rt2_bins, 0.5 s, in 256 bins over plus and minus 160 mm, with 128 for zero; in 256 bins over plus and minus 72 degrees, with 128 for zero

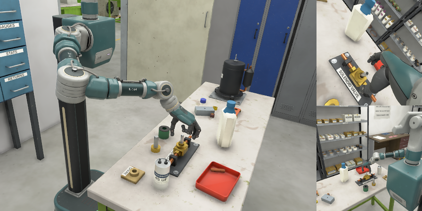R 596 -117 953, -1 1 -100, 93 36 0, 73, tips 15 3 124, 24 91 125, 7 91 125, -10 41 65, -21 39 59. Base. Camera 854 -996 1525, -36 82 -44, 90 43 7

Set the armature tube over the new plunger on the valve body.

0 117 127 151 128 127 157 61 128 128 128 128 128 128 128 128 128 128 127 128 128 128 128 128 128 128
